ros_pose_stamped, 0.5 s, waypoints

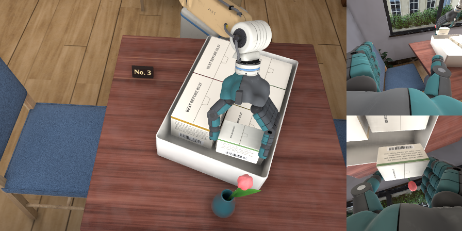R 656 -623 225, 41 -35 -84, 86 45 23, 113, tips 0 -72 181, 43 67 183, 14 67 183, -14 67 183, -43 67 183. L 686 200 285, 55 -83 -10, -83 -55 -8, 156, tips 0 97 180, 43 -93 183, 14 -93 183, -14 -93 183, -43 -93 183. Camera 842 -1043 952, -41 38 -83, 66 75 1
right_pose: {position: {x: 0.6557, y: -0.6235, z: 0.2254}, orientation: {x: 0.521, y: 0.807, z: -0.036, w: 0.276}}
right_gripper: {position: 0.1134}
right_thumb: {thumb_x: 0.0000, thumb_y: -0.0722, thumb_z: 0.1805}
right_index: {index_x: 0.0427, index_y: 0.0670, index_z: 0.1834}
right_middle: {middle_x: 0.0142, middle_y: 0.0671, middle_z: 0.1834}
right_ring: {ring_x: -0.0142, ring_y: 0.0670, ring_z: 0.1834}
right_little: {little_x: -0.0427, little_y: 0.0670, little_z: 0.1834}
left_pose: {position: {x: 0.6861, y: 0.2003, z: 0.2853}, orientation: {x: 0.640, y: -0.375, z: 0.604, w: 0.292}}
left_gripper: {position: 0.1564}
left_thumb: {thumb_x: 0.0000, thumb_y: 0.0966, thumb_z: 0.1802}
left_index: {index_x: 0.0427, index_y: -0.0934, index_z: 0.1834}
left_middle: {middle_x: 0.0142, middle_y: -0.0934, middle_z: 0.1834}
left_ring: {ring_x: -0.0142, ring_y: -0.0934, ring_z: 0.1834}
left_little: {little_x: -0.0427, little_y: -0.0934, little_z: 0.1834}

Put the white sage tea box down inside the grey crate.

right_pose: {position: {x: 0.6507, y: -0.6281, z: 0.1565}, orientation: {x: 0.532, y: 0.788, z: 0.025, w: 0.310}}
right_gripper: {position: 0.0984}
right_thumb: {thumb_x: 0.0000, thumb_y: -0.0634, thumb_z: 0.1814}
right_index: {index_x: 0.0427, index_y: 0.0634, index_z: 0.1836}
right_middle: {middle_x: 0.0142, middle_y: 0.0623, middle_z: 0.1839}
right_ring: {ring_x: -0.0142, ring_y: 0.0634, ring_z: 0.1836}
right_little: {little_x: -0.0427, little_y: 0.0634, little_z: 0.1836}
left_pose: {position: {x: 0.6858, y: 0.2002, z: 0.2854}, orientation: {x: 0.640, y: -0.375, z: 0.604, w: 0.292}}
